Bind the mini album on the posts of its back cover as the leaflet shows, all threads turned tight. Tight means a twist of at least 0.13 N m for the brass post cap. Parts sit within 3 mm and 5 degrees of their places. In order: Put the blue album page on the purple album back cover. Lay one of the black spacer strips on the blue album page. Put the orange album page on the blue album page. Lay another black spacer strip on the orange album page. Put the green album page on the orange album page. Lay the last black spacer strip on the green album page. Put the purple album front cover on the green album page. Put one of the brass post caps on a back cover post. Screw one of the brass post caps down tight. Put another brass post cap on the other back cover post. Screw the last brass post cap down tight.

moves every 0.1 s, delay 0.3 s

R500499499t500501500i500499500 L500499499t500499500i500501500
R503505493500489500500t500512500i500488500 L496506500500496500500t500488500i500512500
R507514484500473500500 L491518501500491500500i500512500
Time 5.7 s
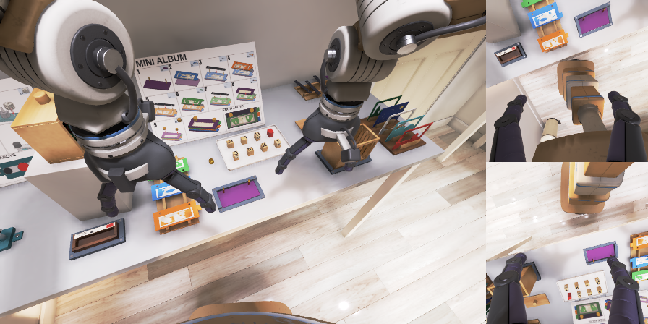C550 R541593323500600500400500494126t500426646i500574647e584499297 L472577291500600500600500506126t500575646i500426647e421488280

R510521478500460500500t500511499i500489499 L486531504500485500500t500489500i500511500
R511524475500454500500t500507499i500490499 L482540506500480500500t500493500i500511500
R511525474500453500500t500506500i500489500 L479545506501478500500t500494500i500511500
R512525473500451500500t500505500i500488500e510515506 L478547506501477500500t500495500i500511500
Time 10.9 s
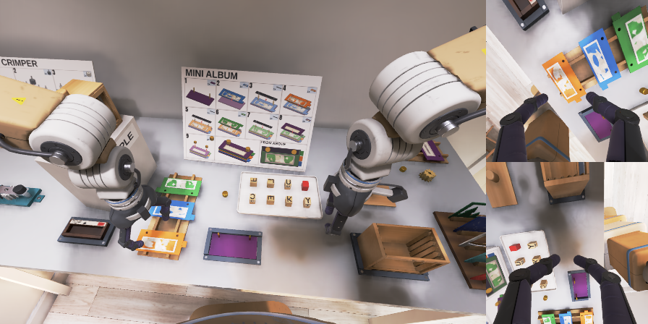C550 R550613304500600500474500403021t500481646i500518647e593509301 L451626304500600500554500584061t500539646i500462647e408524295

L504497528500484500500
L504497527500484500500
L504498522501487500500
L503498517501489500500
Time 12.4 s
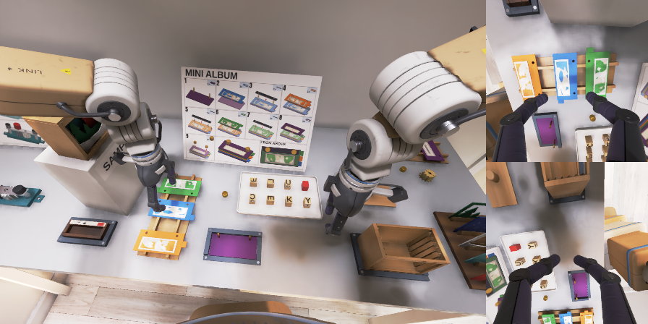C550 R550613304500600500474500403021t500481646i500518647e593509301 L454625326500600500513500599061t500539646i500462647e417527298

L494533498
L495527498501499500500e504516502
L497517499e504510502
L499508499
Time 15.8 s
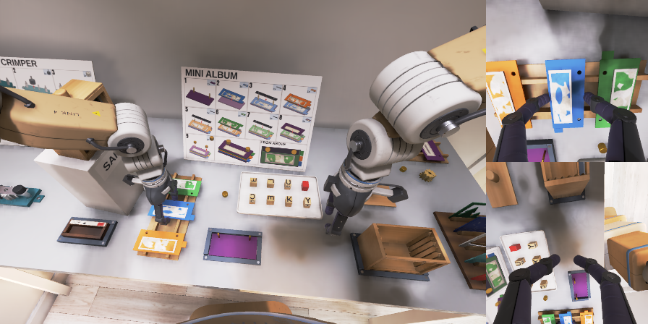C550 R550613304500600500474500403021t500481646i500518647e593509301 L452646326500600500511500599052t500534646i500466647e419540300

L535489475499499500500
L540494472
L543497469500499500500
L543497468500499500500
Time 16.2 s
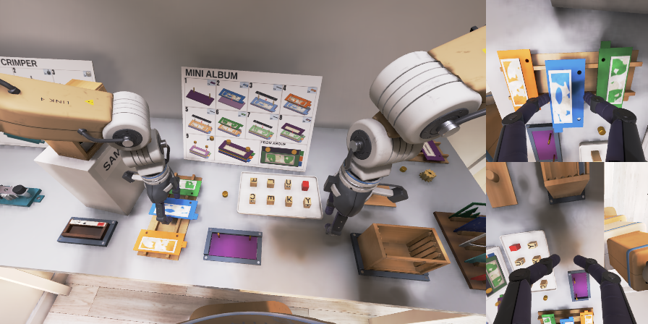C550 R550613304500600500474500403021t500481646i500518647e593509301 L457637322500600500512500599052t500534646i500466647e419535300

L543497469
L542497469499499500500
L541497470e539503498
L539496472500499500500e538501495
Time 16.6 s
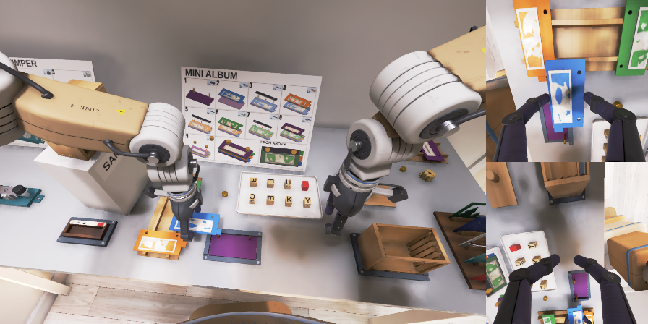C550 R550613304500600500474500403021t500481646i500518647e593509301 L474636310500600500510500600052t500534646i500466647e430536301

L529497479
L518498485
L508499492
L504498496
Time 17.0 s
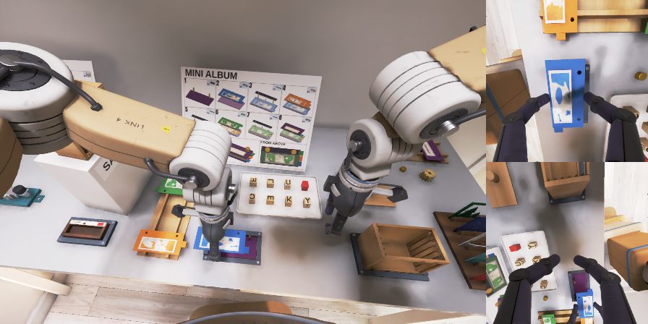C550 R550613304500600500474500403021t500481646i500518647e592509301 L491635299500600500508500600052t500534646i500466647e446537300

hold
L500499498
L499499498
hold
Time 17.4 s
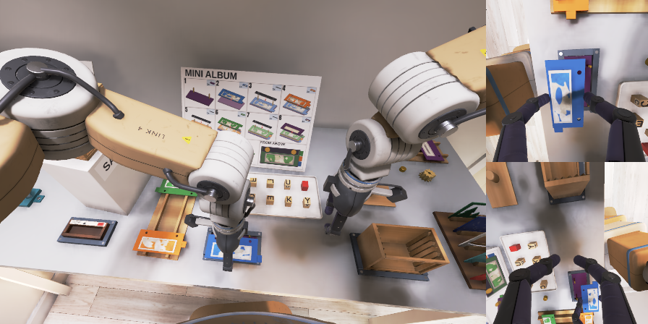C550 R550613304500600500474500403021t500481646i500518647e592509301 L497635295500600500508500600052t500534646i500466647e451538299

hold
hold
hold
hold
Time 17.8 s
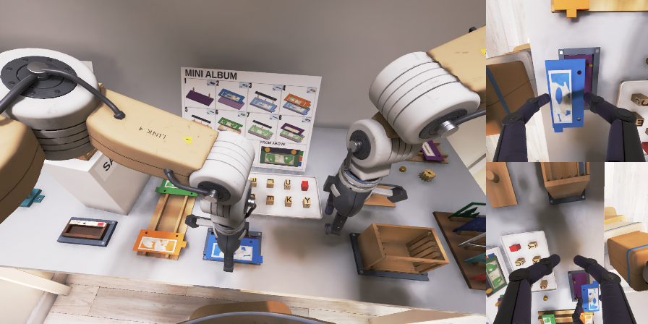C550 R550613304500600500474500403021t500481646i500518647e592509301 L497635295500600500508500600052t500534646i500466647e451538299

hold
L498499499
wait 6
L497505502
L495511505500499499500
L495513505
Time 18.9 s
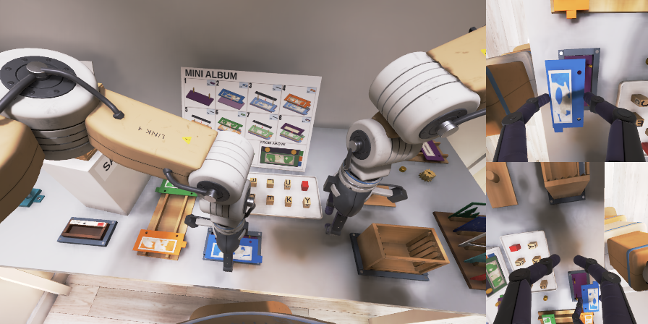C550 R550613304500600500474500403021t500481646i500518647e592509301 L497635295500600500508500600052t500534646i500466647e451538299

L495510504501500499500
L496506502501500499500
L497503500
hold
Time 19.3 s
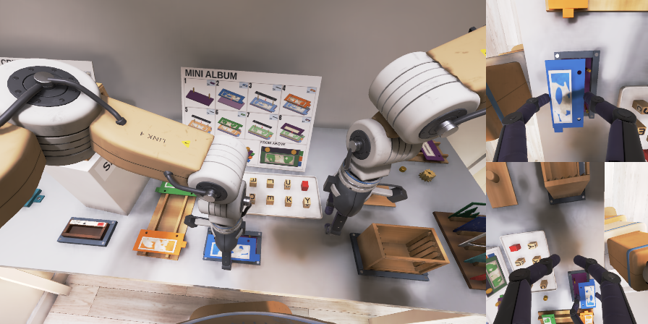C550 R550613304500600500474500403021t500481646i500518647e592509301 L496639297501600499508500600052t500534646i500466647e450541299

hold
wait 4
L501499503
L503500507
L503501508
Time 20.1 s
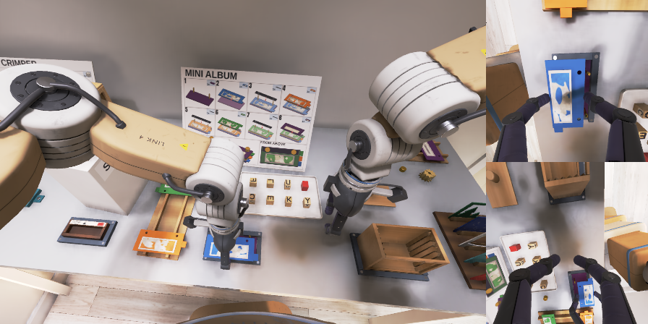C550 R550613304500600500474500403021t500481646i500518647e592509301 L495641297501600500507500600052t500534646i500466647e449542299

L502500506500500499500
L501500504
L500499503
hold
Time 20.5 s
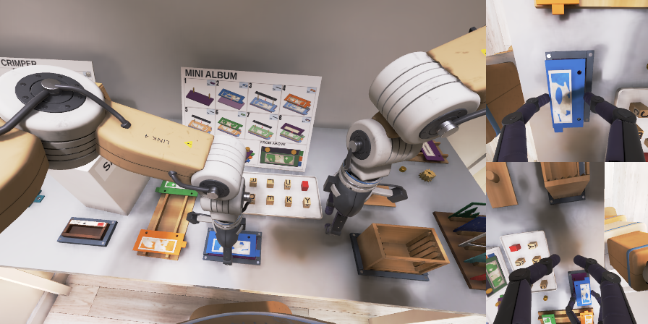C550 R550613304500600500474500403021t500481646i500518647e592509301 L496642300501600500508500600052t500534646i500466647e450543299

hold
hold
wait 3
L499500498
L499501498
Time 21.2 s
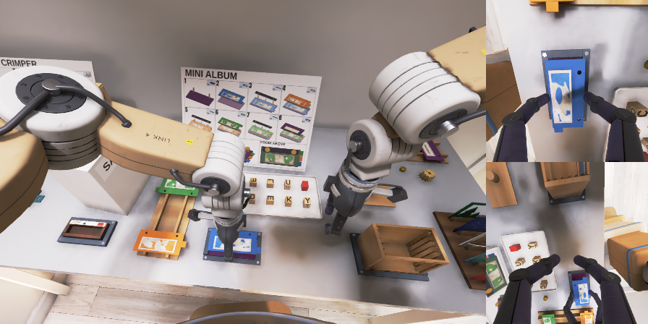C550 R550613304500600500474500403021t500481646i500518647e592509301 L497642302502600500508500600052t500534646i500466647e450543299

L499502498
hold
L498501499
L499501499
L499501499
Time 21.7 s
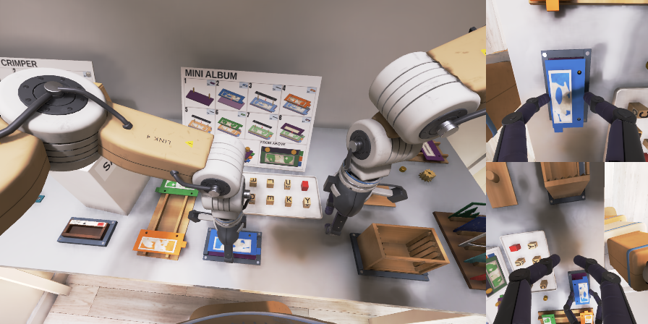C550 R550613304500600500474500403021t500481646i500518647e592509301 L497643301502600500508500600052t500534646i500466647e450543299

L499501499
L499501499
L499502499
L499502499
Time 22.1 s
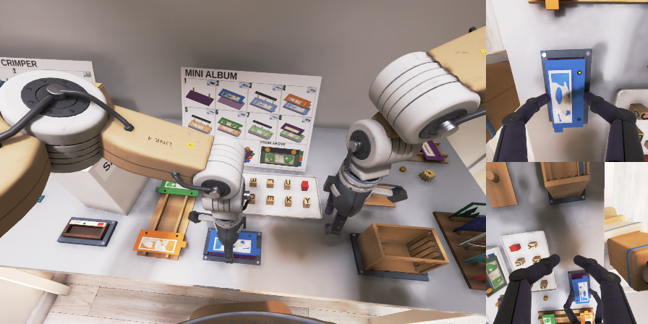C550 R550613304500600500474500403021t500481646i500518647e592509301 L497644301502600500508500600052t500534646i500466647e450544299

L499502499
L499501498
L499500498
hold
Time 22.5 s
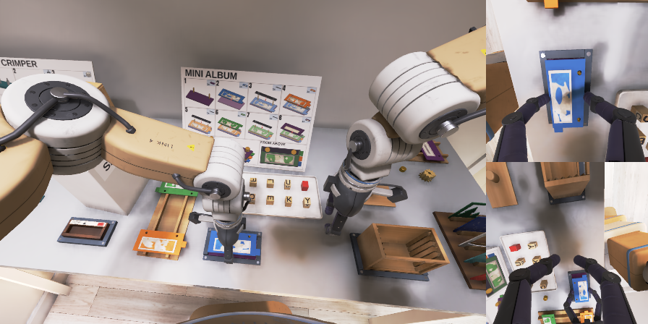C550 R550613304500600500474500403021t500481646i500518647e592509301 L496645302502600500508500600052t500534646i500466647e450545299

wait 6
Lt500496499i500505499
Lt500499500i500502500
L500499499t500501500i500499500
Lt500503500i500497500
Lt500504500i500496500
L499498499
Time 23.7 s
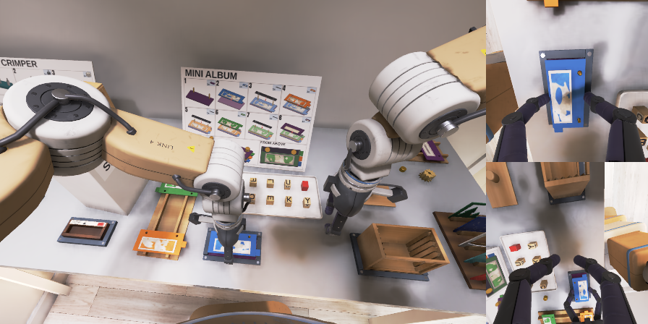C550 R550613304500600500474500403021t500481646i500518647e592509301 L496645301502600500508500600053t500534646i500465647e450545299

Li500498500
Lt500501500
L499497499
L498486499
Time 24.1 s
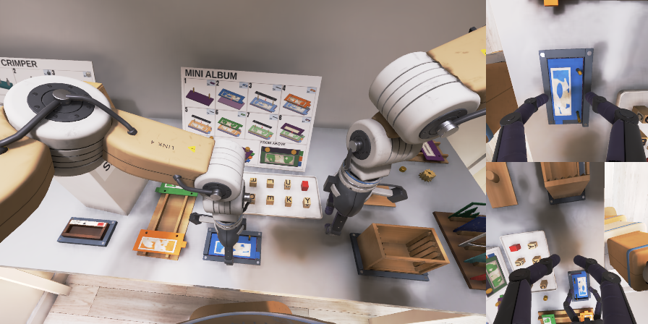C550 R550613304500600500474500403021t500481646i500518647e592509301 L497645302502600500508500600060t500538646i500462647e451545299

L494476499
L479474498500500501500
L464479497
L452485497
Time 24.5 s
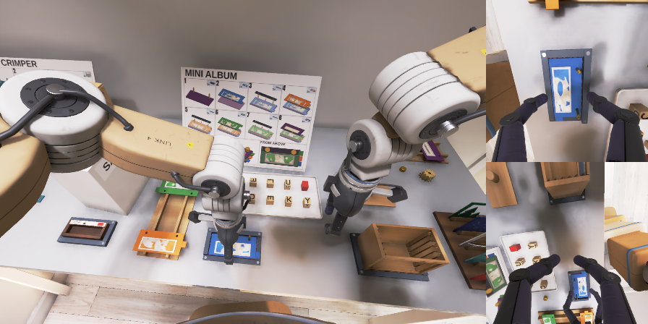C550 R550613304500600500474500403021t500481646i500518647e592509301 L496642302502600500507500600061t500539646i500461647e450544299

L447488496
L446489496499500501500
L445489496
L445489496e451486490
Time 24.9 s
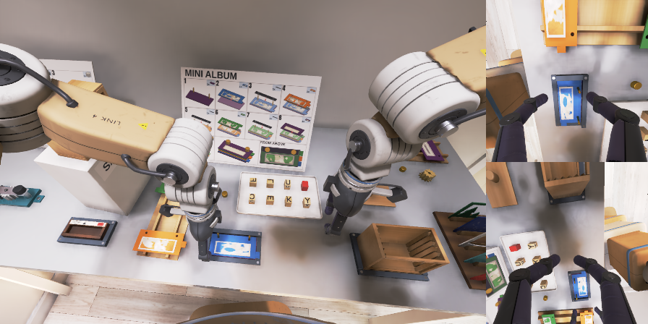C550 R550613304500600500474500403021t500481646i500518647e592509301 L481634301502600500508499600061t500539646i500461647e437537301

L449491496500501501500
L462493497
L474495498
L486496498
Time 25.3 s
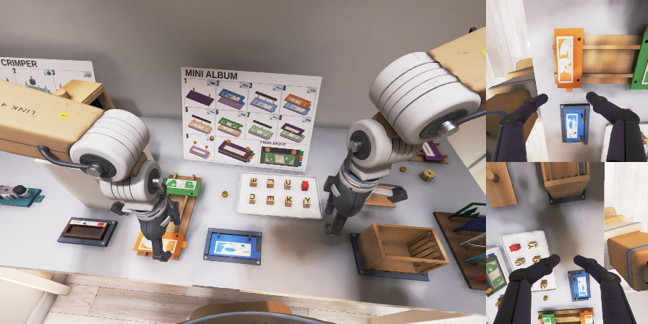C550 R550613304500600500474500403021t500481646i500518647e593509301 L459630299501600500508500600061t500539646i500461647e416532299

L493497498
hold
hold
L500499499
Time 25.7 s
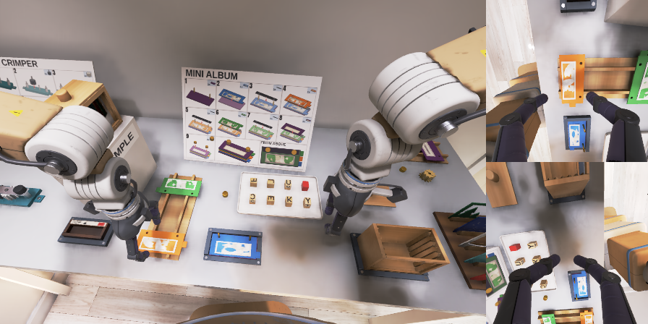C550 R550613304500600500474500403021t500481646i500518647e593509301 L449629299501600500508500600061t500539646i500461647e405530295

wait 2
B498497504
B494492512
B490485522
B486479531
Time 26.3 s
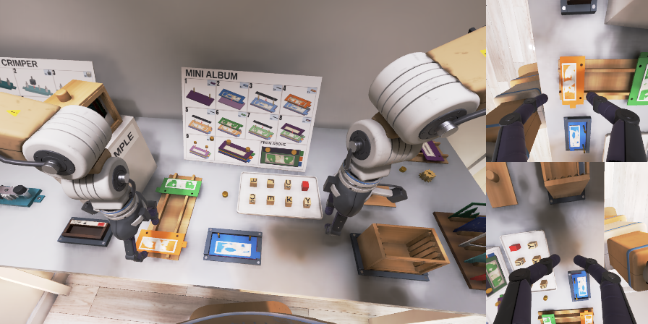C550 R550613304500600500474500403021t500481646i500518647e593509301 L449629299500600500508500600061t500539646i500461647e404530295

B482472541
L502498499 B478467549
B475462555
B473458561
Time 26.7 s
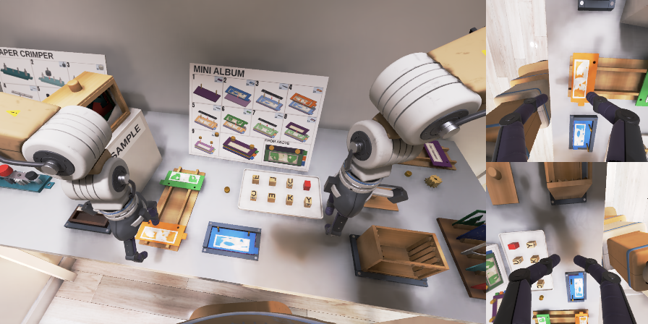C550 R550613303500600500474500403021t500481646i500518647e593509300 L449629298501600500508500600061t500539646i500461647e404530296

B471454567
B469450571
B467447575
B466445578
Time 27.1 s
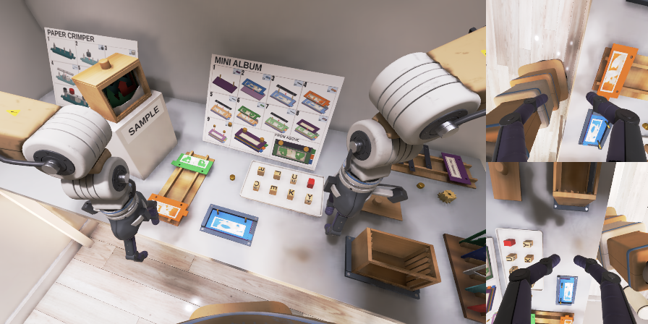C550 R550613304500600500474500403021t500481646i500518647e593509300 L449629299501600500508500600061t500539646i500461647e404530298

B466444580
B467445579
B467446577
B468448574
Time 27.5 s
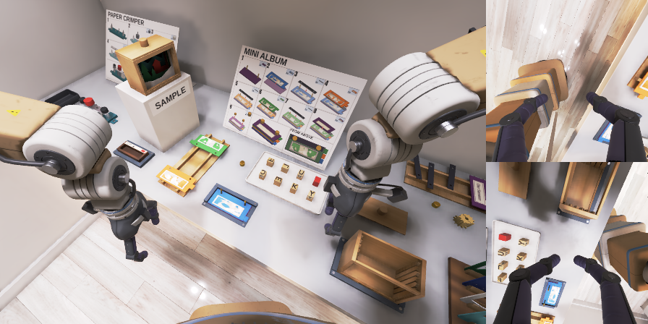C550 R550613304500600500474500403021t500481646i500518647e592509300 L449629299501600500508500600061t500539646i500461647e404530299

B469451571
B471454566
B474458560
B477463553
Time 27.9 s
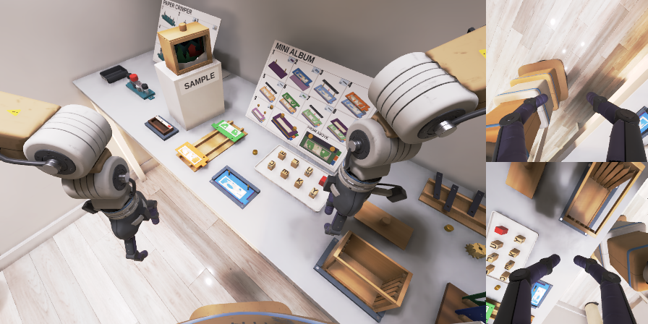C550 R550613304500600500474500403021t500481646i500518647e592510301 L449629299500600500508500600061t500539646i500461647e403530299

B479467547
B482473539
B486479531
B490486521
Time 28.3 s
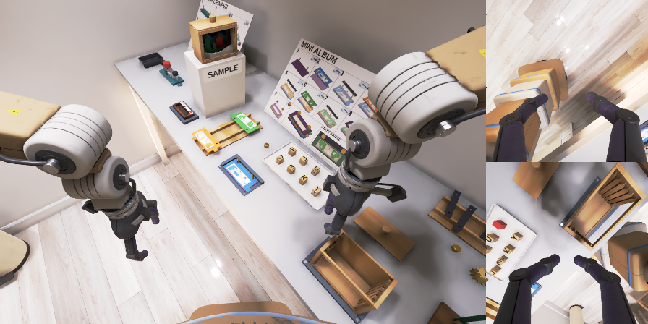C550 R550613304500600500474500403021t500481646i500518647e592510301 L449629299500600500508500600061t500539646i500461647e403530298

B494492512
hold
hold
hold
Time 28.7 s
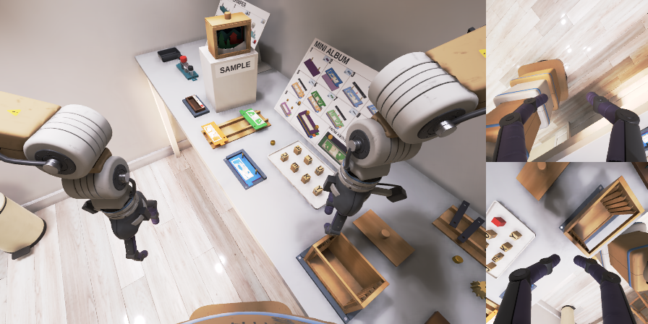C550 R550613304500600500474500403021t500481646i500518647e592510301 L449629299500600500508500600061t500539646i500461647e404530296

hold
hold
R514501502500497500500
R528503507500494500500e529510494
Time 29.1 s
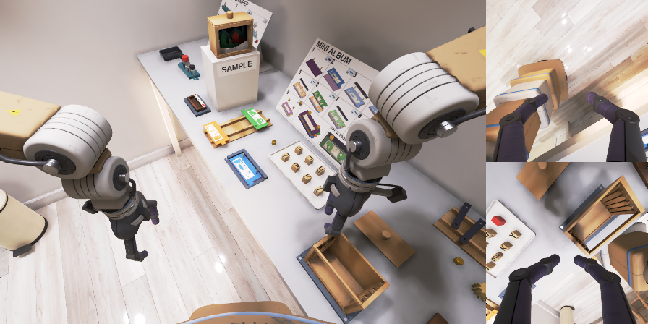C550 R550613304500600500474500403021t500481646i500518647e593510301 L449629299500600500508500600061t500539646i500461647e404530294

R541505510500491500500e545521490
R550507512500490500500e550525484
R553508513500489500500e549524479
R553507513501488499500e542521477
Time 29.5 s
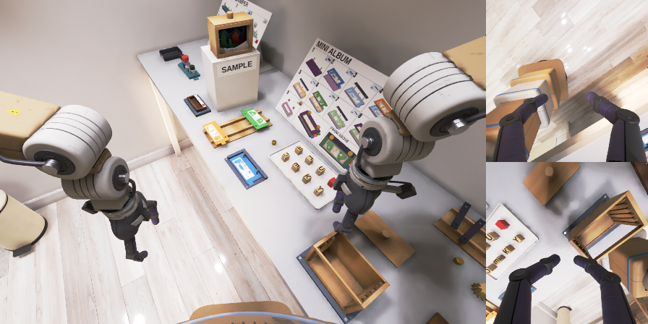C550 R557614306500600500480500402021t500481646i500518647e598511300 L449629299500600500508500600061t500539646i500461647e405530295

R553507513501488499500e535515476
R553507513501488499500e530515476
R552507511501488499500e526516477
R553507509500488499500
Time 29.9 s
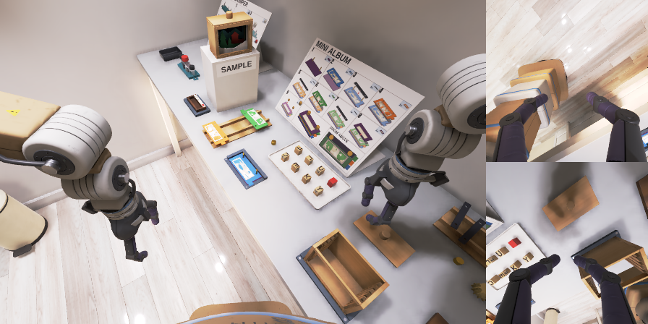C550 R579618312499600500496500400021t500481646i500518647e618521291 L449629299500600500508500600061t500539646i500461647e404530294

R554508506500488499500
R554508504501488499500
R554508501501488499500
R554508498501488499500
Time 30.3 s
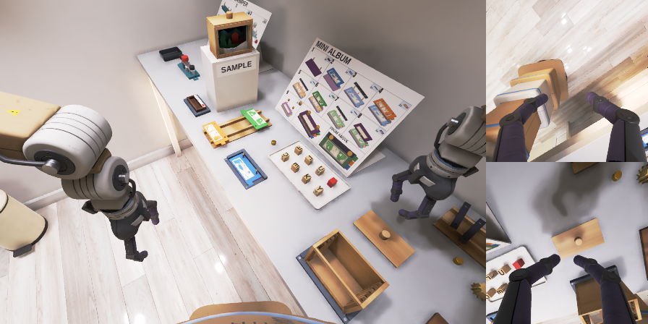C550 R601621317499600499512499401021t500481646i500518647e630527281 L449629299500600500508500600061t500539646i500461647e404530295

R553508495501488499500e510514484
R553508492501488499500e510513483
R551508489500489499500e508511487
R551508488500489499500e506510491
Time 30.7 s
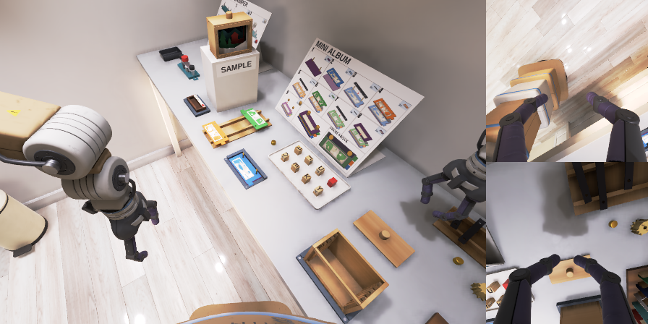C550 R623626317499600500529500404021t500481646i500518647e637531272 L449629299500600500508500600061t500539646i500461647e404530295

R551509488500488499500e504509496
R548509489501488499500e501509500
R534510491501492499500e500509503
R518511494501496499500
